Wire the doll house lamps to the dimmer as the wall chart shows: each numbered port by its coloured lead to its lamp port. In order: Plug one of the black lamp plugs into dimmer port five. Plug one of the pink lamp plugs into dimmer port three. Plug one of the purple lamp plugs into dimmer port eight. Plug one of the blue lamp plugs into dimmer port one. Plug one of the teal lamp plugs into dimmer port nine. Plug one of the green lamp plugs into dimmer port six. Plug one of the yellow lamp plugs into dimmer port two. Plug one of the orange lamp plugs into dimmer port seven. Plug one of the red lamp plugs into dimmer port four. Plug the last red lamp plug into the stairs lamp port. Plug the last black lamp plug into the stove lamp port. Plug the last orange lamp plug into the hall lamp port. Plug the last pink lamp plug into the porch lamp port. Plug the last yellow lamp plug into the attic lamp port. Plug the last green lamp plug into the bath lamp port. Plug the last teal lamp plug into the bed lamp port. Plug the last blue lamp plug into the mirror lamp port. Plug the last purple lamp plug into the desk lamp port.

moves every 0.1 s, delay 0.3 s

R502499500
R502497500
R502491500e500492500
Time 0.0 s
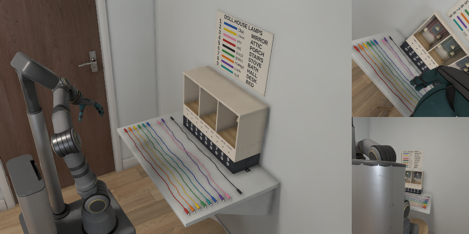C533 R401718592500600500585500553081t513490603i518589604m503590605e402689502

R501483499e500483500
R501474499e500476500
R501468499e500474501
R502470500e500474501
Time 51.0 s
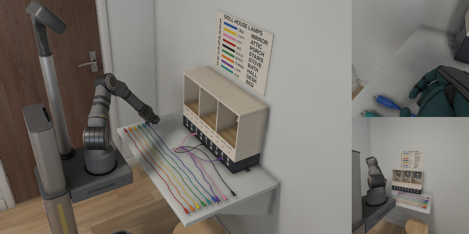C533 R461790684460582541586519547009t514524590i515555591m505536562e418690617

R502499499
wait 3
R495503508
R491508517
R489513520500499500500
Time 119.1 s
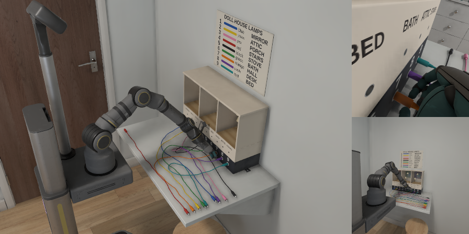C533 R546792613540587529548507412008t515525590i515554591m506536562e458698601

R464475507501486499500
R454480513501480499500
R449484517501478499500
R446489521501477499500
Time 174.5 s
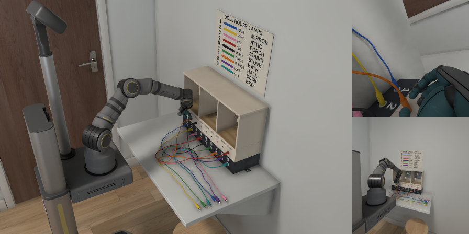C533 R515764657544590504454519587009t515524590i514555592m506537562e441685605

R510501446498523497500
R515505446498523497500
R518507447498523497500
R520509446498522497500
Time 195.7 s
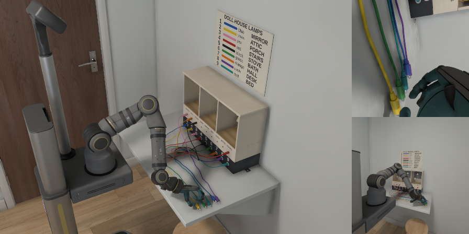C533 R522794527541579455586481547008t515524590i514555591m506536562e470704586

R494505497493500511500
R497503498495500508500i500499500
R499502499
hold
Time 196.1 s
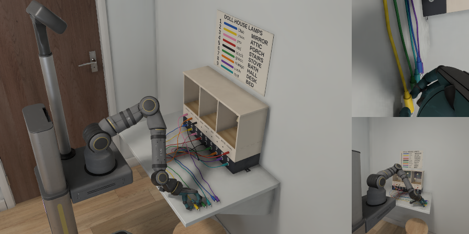C533 R519797526531581450588496548008t514525590i514555591m506536562e469703588

Rt501499501
Ri500499501
Rt500502501i500498501
Rt500504501i500495501
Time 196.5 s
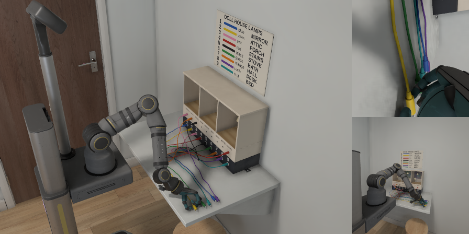C533 R518797526528581448588500548008t514525590i514555591m506536562e468703589

hold
Ri501495500
Ri501494500
Rt501501500
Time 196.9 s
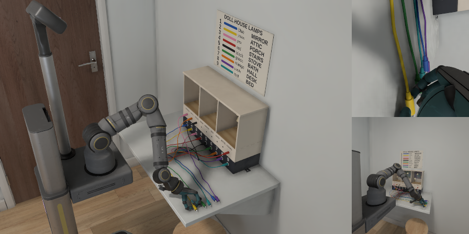C533 R518797526528581448588500548005t514527591i515553592m506536562e468703589

Rt501499499i501497499
Rt501507495i501492495m500500498
Rt502513492i503487491m500500497
Rt502515491i503486491
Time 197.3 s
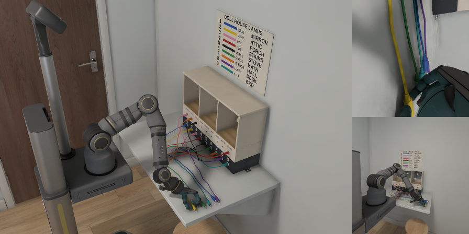C533 R518797526528581448588500548002t514528591i515550592m506536562e468703589

R500499500t502516491i503485491m500500497
R501488503500498501500m500500497
R504474507500495501500
R509461515501489502500t502513493i502488493m500500497e482469500
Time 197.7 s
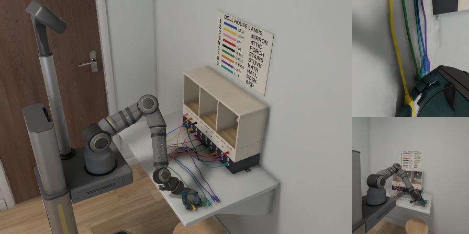C533 R518797525528581448588500548002t514528590i515549591m506536559e468703589

R513457523501483503500t501508496i501493496
R513460528500479504500m500500497
R512466530500477504500t502509495i502491495
R510474532500477504500t502511494i502489494m500501498
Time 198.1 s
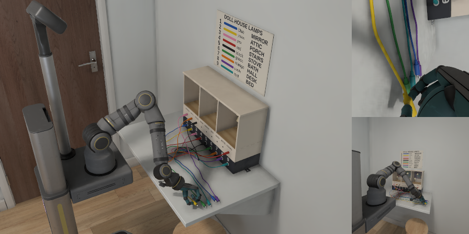C533 R520788529531581451584501555001t514529590i516548591m506536556e463693589

R509480532499477504500t502513494i501488493
R507484533499477505500t502511494
R507487533498477505500t502507497i501493496m500501499e494496504
R506489533498477505500t502506497e496498505
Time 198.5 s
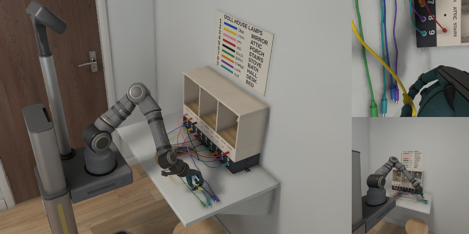C533 R525777540539583460566505575001t514529590i516548591m506537553e457686588

R506489533499477504500e497500505
R506489533499477504500
R506489533499476504500
R506489533498477504500
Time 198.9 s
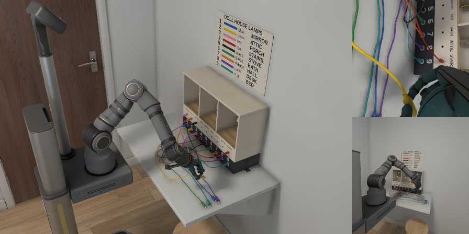C533 R527772552544584470542510590002t515529590i516548591m506538552e455684590

R506489533498477504500
R506489533498477504500
R506489534499477504500
R507491534499477505500
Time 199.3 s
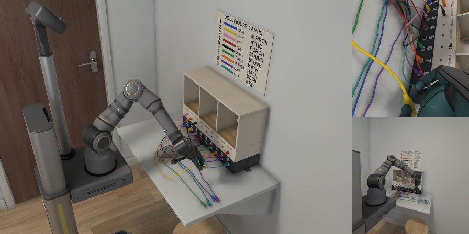C533 R529768564547586481514514598002t515528590i516548591m506538552e454684591

R509492535498477505500
R515497537498477504500
R520502539498478503500t501509496i501492495
R526510537499482502500t501510495i501490494
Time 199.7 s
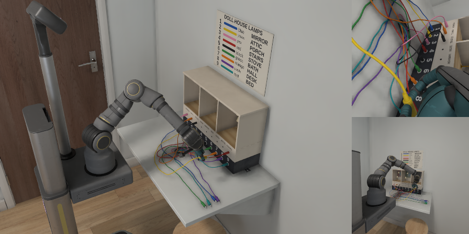C533 R532765577546588493485515598002t515528590i516548591m506538552e456687592

R530517534499486502500t502512494i502489493
R530520530499490501500t502514493i503487492
R528519525499493500500t502515492i503486491
R522514518500496500500t502516491i503485490
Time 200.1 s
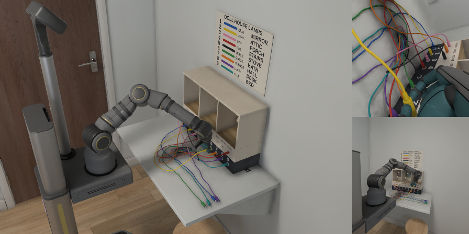C533 R540767591543590502459517590002t515528590i515548591m506538552e463696592

R516509511t502517491i503484490
R509504506
hold
Rt502513493i502487492
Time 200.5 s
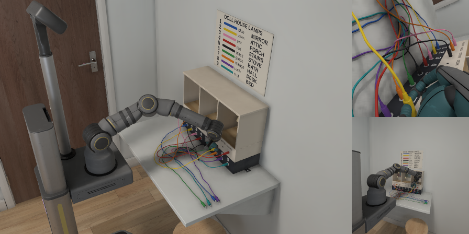C533 R548772598541591504453518586002t515529590i516548591m506538552e469706589

Rt501509496i501491495
Rt501508497i501492496
Ri501492495
hold
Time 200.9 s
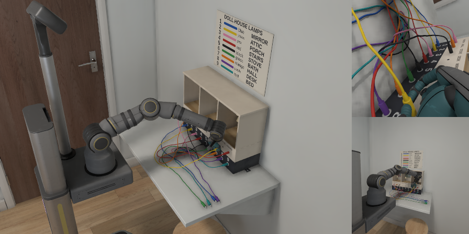C533 R550773599542591504453517587001t515529590i516548592m506538552e470707588

R501499500501499499500
R503499500501495498500
R505498501502493497500
R506499502502493497500
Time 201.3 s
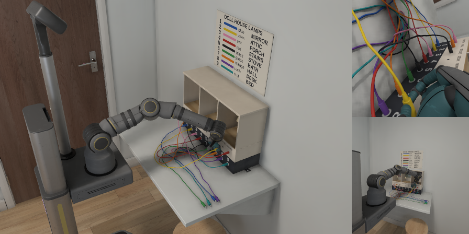C533 R550773599542591504453517587002t515528591i515548592m506538552e470707588

R506499503501495498500
R506500503
R505499503
R504500502
